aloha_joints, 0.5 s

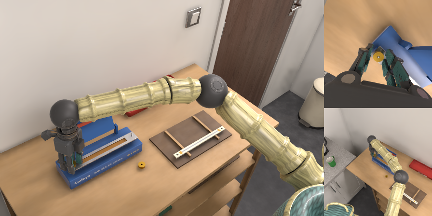R joints 115 2 74 63 -61 -89 -133, 830 186 104, 1 0 -100, 19 -98 0, 36. Torso joints 462. Base. Camera 249 663 1054, 35 -64 -68, -83 -55 9
[2.011, 0.032, 1.300, 1.104, -1.072, -1.553, -2.329, 0.32, 0.462, 0.000, 0.000, 0.000]

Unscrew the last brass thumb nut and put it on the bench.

[2.093, 0.007, 1.153, 1.107, -0.927, -1.473, -1.315, 0.32, 0.462, 0.000, 0.000, 0.000]
